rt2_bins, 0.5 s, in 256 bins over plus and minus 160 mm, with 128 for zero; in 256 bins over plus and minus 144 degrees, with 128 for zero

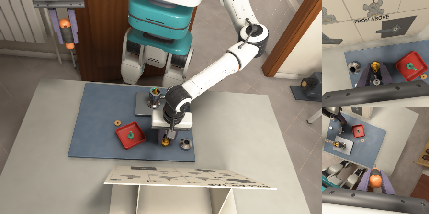R 475 -194 310, 0 0 -100, 49 -87 0, 32. L 568 194 35, 0 0 -100, 29 -96 0, 29. Base. Camera 1007 203 811, -60 -7 -79, -28 95 12

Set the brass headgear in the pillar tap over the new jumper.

0 128 128 128 128 128 128 254 128 128 150 128 128 128 254 128 128 128
